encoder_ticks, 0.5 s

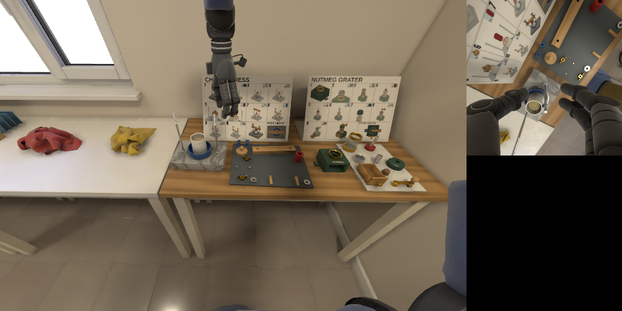R joints 135 20 -119 105 -68 37 -28, 714 -39 1058, 1 0 -100, -94 -33 -1, 57, tips 0 -41 177, 15 39 178, -15 39 178. Torso joints 527. Base. Head -6 42. Camera 139 -13 1349, 73 -8 -68, -11 -99 0
3588,2275,689,3238,1278,2472,1726,57,0,-41,177,15,39,178,-15,39,178,527,0,0,2048,1979,2529

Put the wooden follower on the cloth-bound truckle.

3530,2339,644,3296,1309,2375,1743,58,0,-41,176,15,39,178,-15,40,178,528,0,0,2048,1980,2529
